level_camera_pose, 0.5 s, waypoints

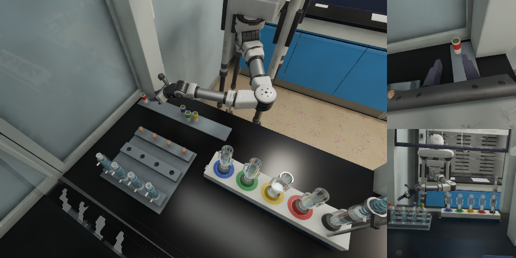R -246 743 743, -74 55 38, 46 0 89, 44. Base. Camera 862, -4 82 57, 100 4 0
R438686436426555538546500589044 B500500500

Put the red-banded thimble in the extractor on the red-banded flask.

R421697450428555543552500586044
